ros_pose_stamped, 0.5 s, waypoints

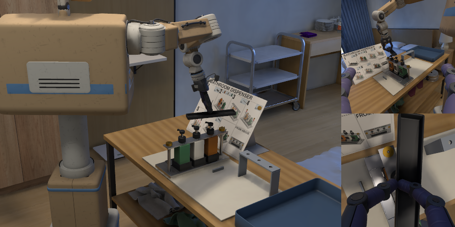R 376 -505 1072, -10 -32 -94, -96 -21 17, 0, tips 0 -8 145, 0 6 146. L 365 152 1260, -13 -99 -7, -99 14 -7, 126, tips 0 75 146, 0 -74 147. Base. Camera -1429 -368 1784, 93 2 -37, 2 -100 0
right_pose: {position: {x: 0.3761, y: -0.5047, z: 1.0719}, orientation: {x: 0.775, y: -0.608, z: 0.062, w: 0.158}}
right_gripper: {position: 0.0000}
right_thumb: {thumb_x: 0.0000, thumb_y: -0.0078, thumb_z: 0.1454}
right_index: {index_x: 0.0000, index_y: 0.0061, index_z: 0.1459}
left_pose: {position: {x: 0.3648, y: 0.1520, z: 1.2603}, orientation: {x: 0.463, y: -0.566, z: 0.465, w: 0.498}}
left_gripper: {position: 0.1261}
left_thumb: {thumb_x: 0.0000, thumb_y: 0.0746, thumb_z: 0.1460}
left_index: {index_x: 0.0000, index_y: -0.0741, index_z: 0.1465}
base: {forward: 0.0000, left: 0.0000, turn_left: 0.000}

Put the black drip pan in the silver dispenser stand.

right_pose: {position: {x: 0.4250, y: -0.4150, z: 1.0483}, orientation: {x: 0.831, y: -0.530, z: 0.081, w: 0.151}}
right_thumb: {thumb_x: 0.0000, thumb_y: 0.0043, thumb_z: 0.1397}
right_index: {index_x: 0.0000, index_y: -0.0139, index_z: 0.1347}
left_pose: {position: {x: 0.3648, y: 0.1533, z: 1.2601}, orientation: {x: 0.463, y: -0.567, z: 0.465, w: 0.498}}
